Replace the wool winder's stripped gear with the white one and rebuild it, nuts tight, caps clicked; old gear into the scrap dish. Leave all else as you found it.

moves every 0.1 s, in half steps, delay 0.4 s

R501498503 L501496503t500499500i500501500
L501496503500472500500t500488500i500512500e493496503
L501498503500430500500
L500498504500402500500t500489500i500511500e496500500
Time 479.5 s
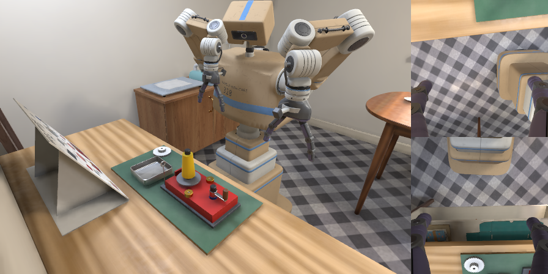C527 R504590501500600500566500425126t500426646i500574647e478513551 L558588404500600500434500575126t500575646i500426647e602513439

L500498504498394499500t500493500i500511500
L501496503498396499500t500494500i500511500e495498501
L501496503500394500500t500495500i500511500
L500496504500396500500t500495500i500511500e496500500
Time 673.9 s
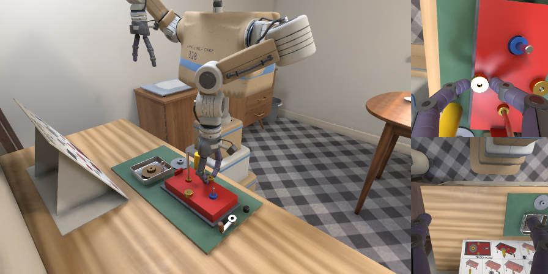C527 R435545506500600500568500427126t500426646i500574647e416466558 L501613401500600500440500420028t500523646i500478647e548515400

L456496487
L477496495
L511498502i500508498
L531498495i500509498
L533496485i500508498
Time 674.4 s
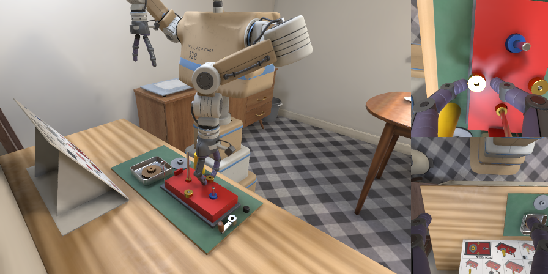C527 R435545506500600500568500427126t500426646i500574647e416466558 L498613400501600500440501420033t500523646i500473648e542516401

L522496471i500510498
L512496472i500511498
L527496514
L541496555i500512497
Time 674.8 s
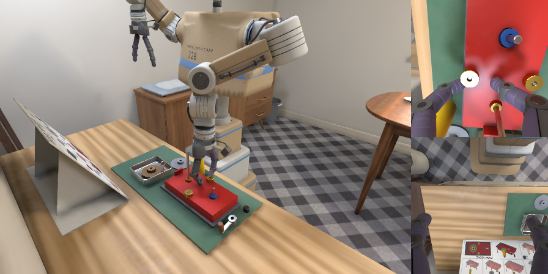C527 R435545506500600500568500427126t500426646i500574647e416467558 L499613400500600500440500420034t500523646i500472647e546516400

L523496547i500504499
L489496514i500497501
L471498513i500495501
L467496524t500495499i500495501
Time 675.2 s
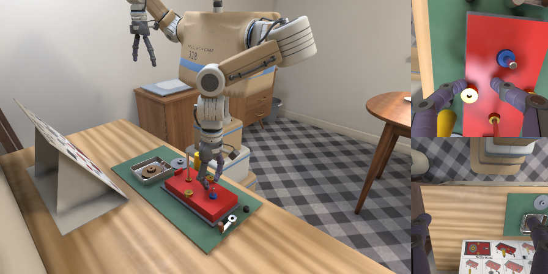C527 R435545506500600500568500427126t500426646i500574647e416467558 L505613399500600500440500420026t500523646i500481646e552516400

L479496534
L490498531t500492499e479496504
L476498490
L458498449t500492498
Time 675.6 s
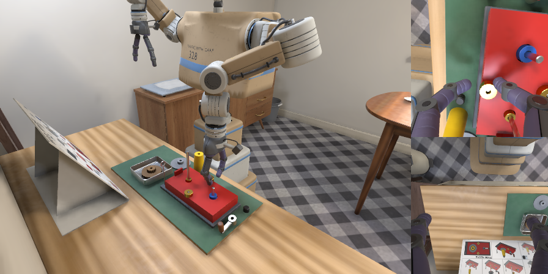C527 R435545506500600500568500427126t500426646i500574647e415467558 L503613403500600499440500420032t500528647i500480646e548516400

L478498459t500498499
L513498489t500502500
L532496494t500503501
L536498482i500503500
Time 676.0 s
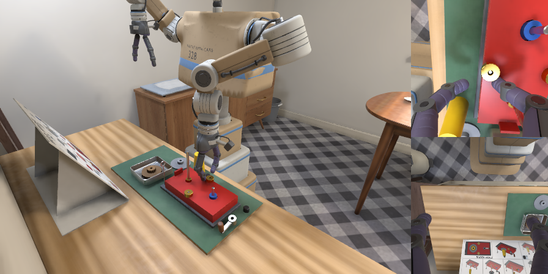C527 R436545506500600500569500427126t500426646i500574647e416466558 L498613404500600500440500420027t500521646i500478646e542516401

L522498471i500506499
L512498472t500501500i500508499
L526496516i500510498
L542496558i500510498
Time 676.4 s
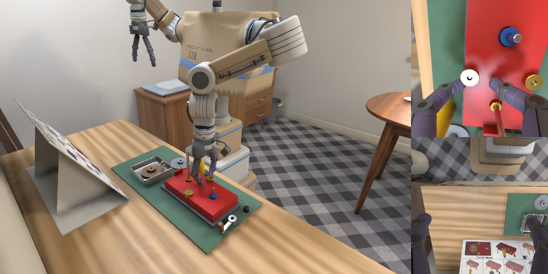C527 R435545507500600500568500427126t500426646i500574647e416466558 L499613400500600500440500420033t500522646i500472647e546516400

L523496547i500503499
L491496515i500498500
L469498512t500496499
L465498523t500495499
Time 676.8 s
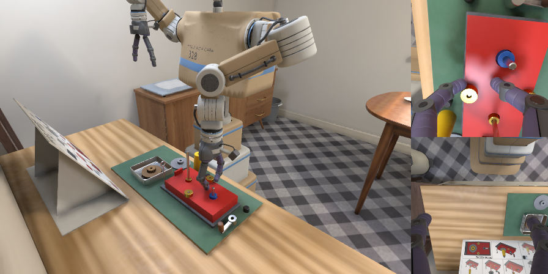C527 R435545506500600500568500427126t500426646i500574647e416466558 L505613399500600500440500420028t500523646i500479647e552516400

L479496534
L492496533t500492498
L476498490e473498502
L458498449t500491498e455496508
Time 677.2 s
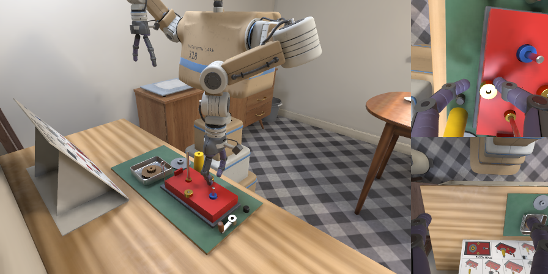C527 R435545506500600500568500427126t500426646i500574647e415466558 L503613403500600499440500420033t500528647i500479646e548516400

L478498459t500498500
L513498489t500502501
L532498494t500504501
L536498482
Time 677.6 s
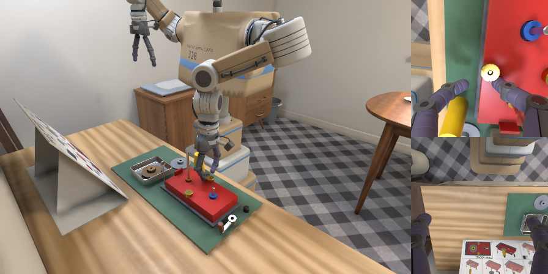C527 R436545506500600500568500427126t500426646i500574647e416466558 L498613404500600500440500420026t500521645i500478646e542516401

L522498471i500506499
L511498474i500508499
L526496516i500509498
L542496558i500510498
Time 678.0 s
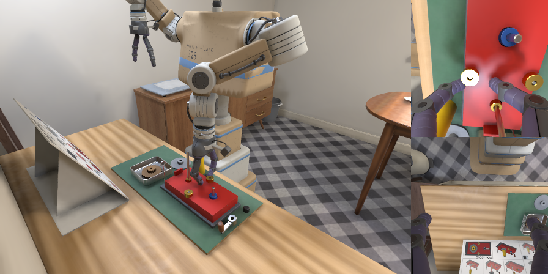C527 R435545507500600500568500427126t500426646i500574647e415466558 L499613400500600500440500420034t500522646i500472647e546515400

L524496550i500504499
L489496514i500499501
L469498512t500496499i500497501
L465496523t500495499
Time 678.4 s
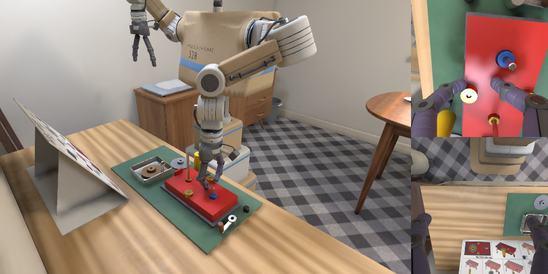C527 R435545506500600500568500427126t500426646i500574647e415466558 L505613399500600500440500420028t500523646i500478646e552516400

L479496534t500494499i500498500
L492496533t500492498
L477498491
L458498449t500492498
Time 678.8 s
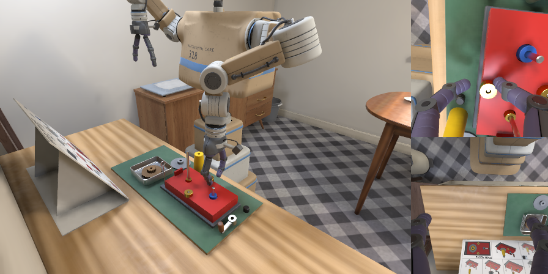C527 R435545506500600500568500427126t500426646i500574647e415466558 L503613403500600499440500420032t500528647i500479647e548516400

L478498459t500498500e475496506
L512498488t500502501
L532496494t500503501
L536498482i500504499
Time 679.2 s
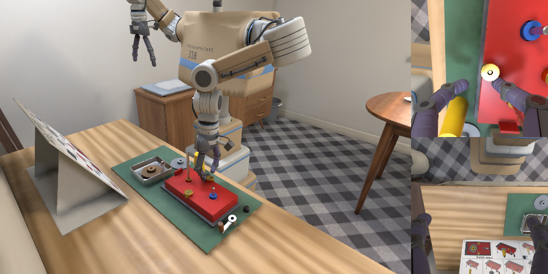C527 R436545506500600500569500427126t500426646i500574647e415466558 L498613404501600500440500420027t500521645i500478647e543516401

L525498471i500507499
L513498475t500501500i500509498
L526498516i500510498
L542496558i500510498
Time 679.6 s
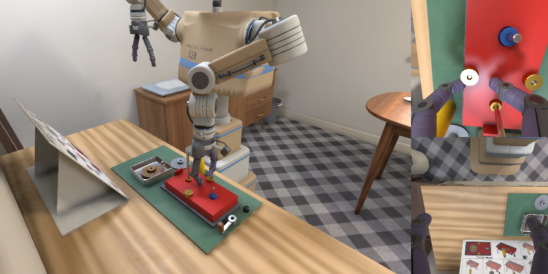C527 R435545507500600500568500427126t500426646i500574647e415466558 L499613400500600500440500420034t500522646i500472648e546515400

L522494548i500503500
L490496517i500498501
L469498512t500496499
L466496521t500495499i500497500
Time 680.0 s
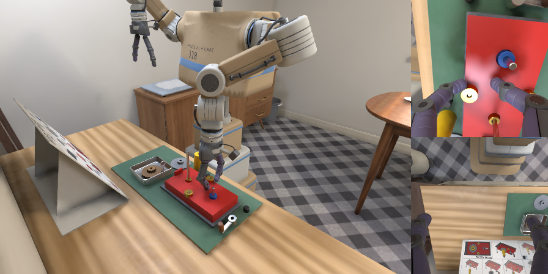C527 R435545506500600500568500427126t500426646i500574647e415466558 L505613399500600500440500420027t500523646i500479646e552516400

L481496535t500493499
L496498533t500492498i500499500
L503500499
L504502463t500491497
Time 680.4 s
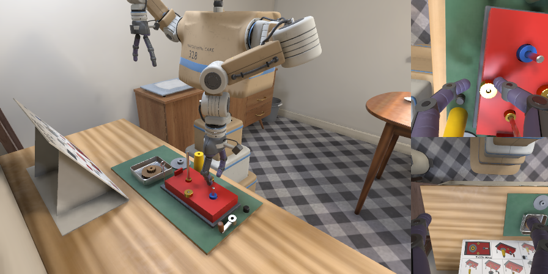C527 R435545506500600500568500427126t500426646i500574647e415466558 L503613403500600499440500420032t500528647i500479647e548516400

L506502464t500493498
Lt500495499
hold
Lt500499500
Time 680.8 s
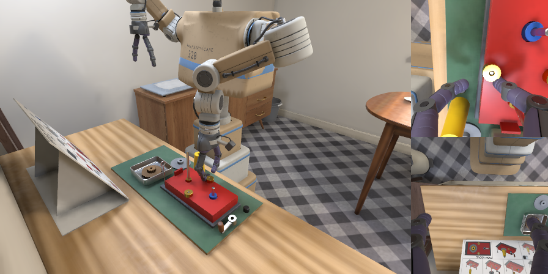C527 R435545506500600500568500427126t500426646i500574647e415466558 L501613405500600500439500421030t500524646i500478647e547516400

L497496501
L475494494t500501500
L456492487t500502501
L478492494499498502500t500503501
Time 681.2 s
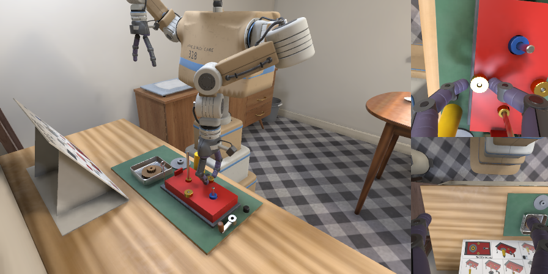C527 R435545506500600500568500427126t500426646i500574647e415466558 L501614402500600500440500420025t500519645i500477647e547516400

L511494502t500503501i500507499
L528496496i500509498e524494496
L534496483i500508498e523492497
L522496471i500509497
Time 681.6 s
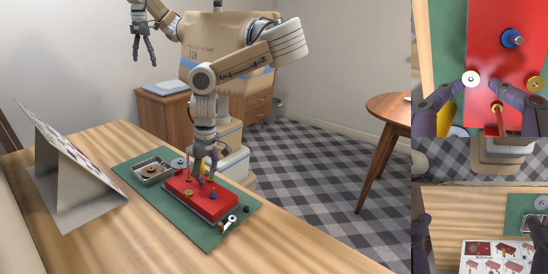C527 R435545506500600500569500427126t500426646i500574647e415466558 L496613400501600500440500420033t500521646i500471648e543516401

L512498472i500511497
L526496516
L541496555i500511497
L521496546i500503499
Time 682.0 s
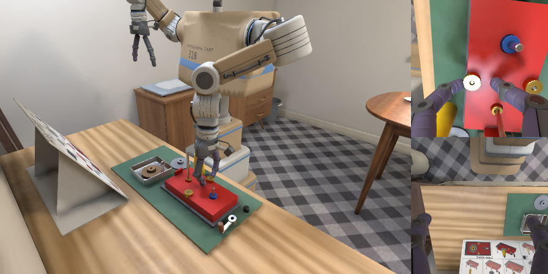C527 R435545506500600500569500427126t500426646i500574647e415466558 L501613398500600500440500420034t500523646i500472648e547515400

L488496516i500497501
L471498513t500496499i500495502
L468496522t500495499
L480496532t500493498
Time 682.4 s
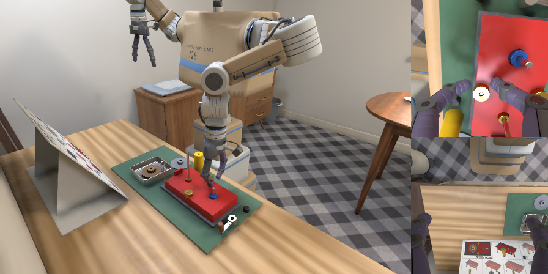C527 R435545506500600500568500427126t500426646i500574647e415466558 L507613402500600499440499420026t500526647i500483645e553515400

L490496531t500492498
L476498490t500491498i500499500
L460500450t500492498
L478498459t500498499
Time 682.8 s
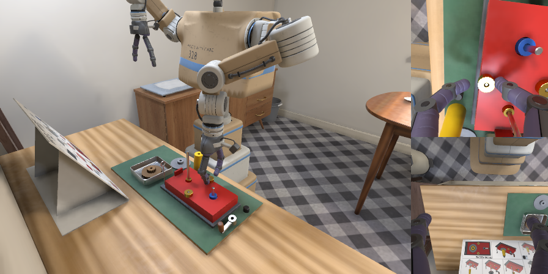C527 R435545506500600500568500427126t500426646i500574647e415466558 L501613405500600499440499420033t500528647i500479647e547516400

L513496489t500502501
L532496494t500504501
L535498481i500503499
L523498470i500506499
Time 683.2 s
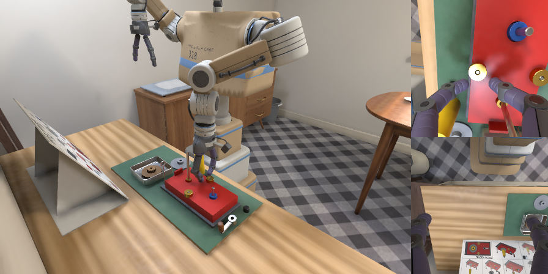C527 R435545506500600500569500427126t500426646i500574647e415466558 L496613401500600500440500420026t500519645i500476647e543516401

L514498473i500508498e504496500
L527496514i500510498e523492497
L543496557i500510498e540496496
L522496548i500503500
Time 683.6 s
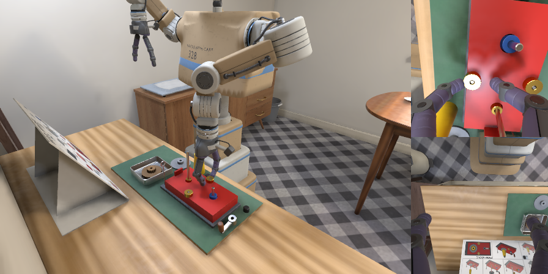C527 R435545506500600500569500427126t500426646i500574647e415466558 L501613398500600500440500420035t500523646i500471648e548516400

L486496515i500499500
L469498512i500497501
L468498522t500496499
L479496534t500494499
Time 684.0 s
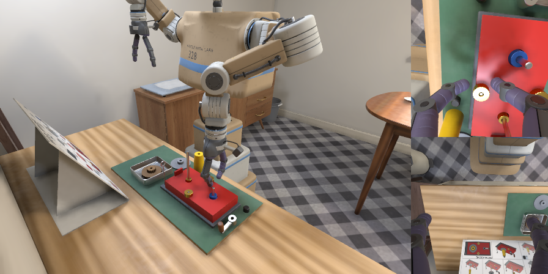C527 R435545506500600500568500427126t500426646i500574647e416466558 L507613402500600499440499420028t500525646i500480646e553515400

L490496531t500492498
L476498490t500491498
L459498447t500492498
L478498459t500498500
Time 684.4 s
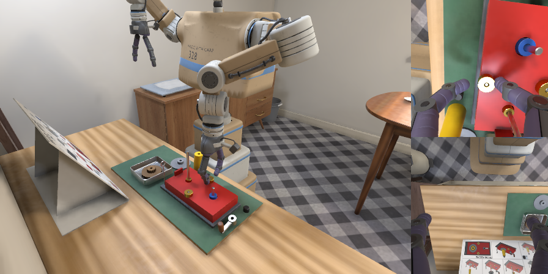C527 R435545506500600500568500427126t500426646i500574647e415466558 L502613405500600499441499420033t500528647i500478647e547515400

L513498489t500502501
L532496494t500503501i500503499
L536498482
L522498471i500506498
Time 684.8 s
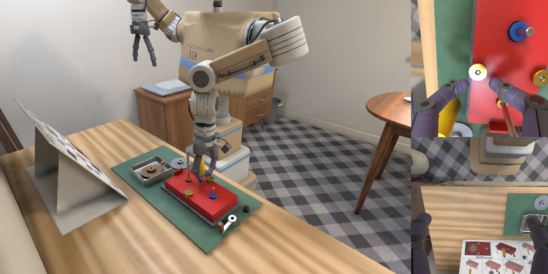C527 R435545506500600500569500427126t500426646i500574647e416466558 L496613401500600500440500420027t500520645i500476647e542516401

L511498474t500501500i500508498
L526496516i500510498
L543496557i500511498e537492497
L523496547i500504499e514496499
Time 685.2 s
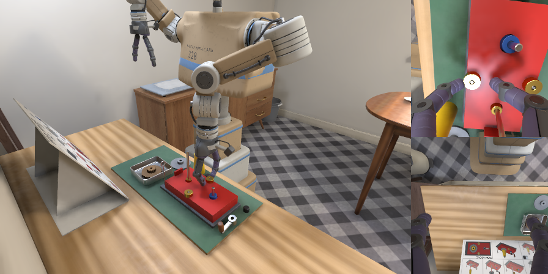C527 R435545506500600500569500427126t500426646i500574647e416466558 L501613398500600500440500420034t500522646i500472648e548516400

L488496516i500499500e480502502
L469498512i500497501e466502503
L467498524t500496499i500497501
L481498535t500494499
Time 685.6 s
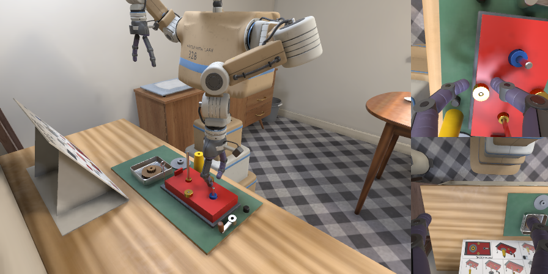C527 R435545506500600500568500427126t500426646i500574647e415466558 L507613402500600499440499420028t500525646i500481646e553515400

L490496531
L477498488t500492498
L459498447t500492498
L478498459t500497499
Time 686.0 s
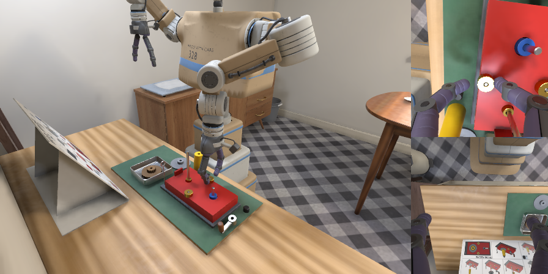C527 R435545506500600500568500427126t500426646i500574647e415466558 L501613405500600499441499420033t500528647i500478646e547515400

L512498491t500502501
L532498494t500503501
L536498482i500504499
L523498470i500506499
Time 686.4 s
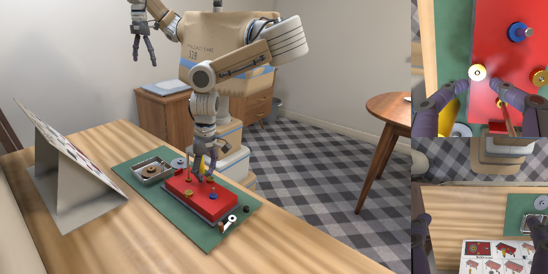C527 R435545506500600500569500427126t500426646i500574647e416466558 L496613400500600500440500420028t500520645i500476647e542516401

L512498472t500501500i500508498
L525496517i500510498
L542496558i500510498
L523496547i500504499
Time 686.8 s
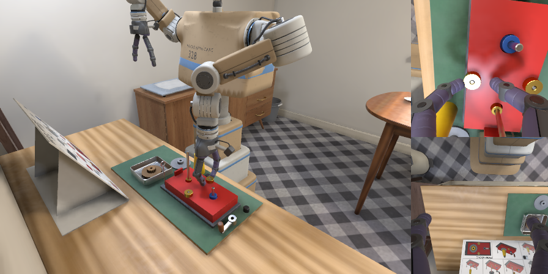C527 R435545506500600500569500427126t500426646i500574647e415466558 L501613398500600500440500420034t500522646i500472648e548516400

L488496516i500499500
L469498512t500497499i500497501e463494503
L465496523t500496499i500497501
L479496534t500494499
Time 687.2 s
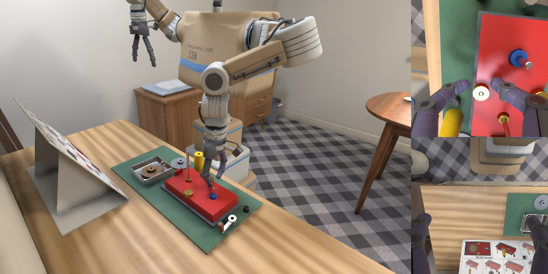C527 R435545506500600500568500427126t500426646i500574647e415466558 L507613402500600499440499420028t500525647i500481646e553516400

L495498535t500493498
L504500498t500492498i500499500
L505502461501494498500
L506502464501458498500t500494499
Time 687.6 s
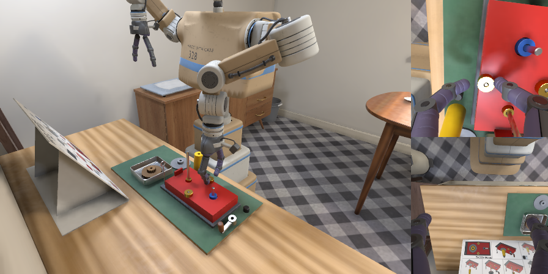C527 R435545506500600500568500427126t500426646i500574647e415466558 L501613405500600499441499420032t500527647i500479647e547515400

L507502485500418500500
L503498499500400500500t500498500
L501496503500408500500
L500496504500440500500t500500501
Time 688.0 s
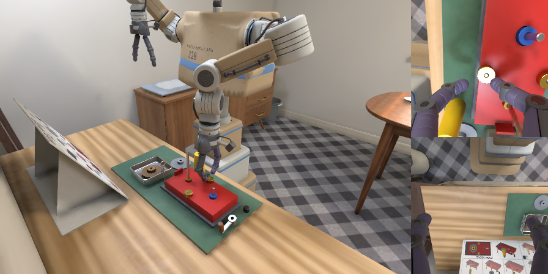C527 R435545506500600500568500427126t500426646i500574647e416466558 L501613402500600500445500417027t500522645i500478647e548516400

Lt500501500
L501498503t500501500
Lt500501500
Lt500495500i500505500
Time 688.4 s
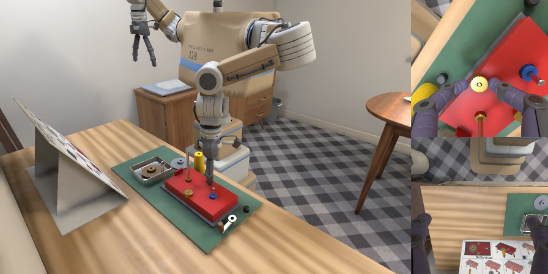C527 R435545506500600500568500427126t500426646i500574647e416466558 L501613401500600500508500400026t500520645i500477647e549519400

Lt500496500
Lt500501500i500505500
Lt500499500i500501500
Lt500490496i500513495
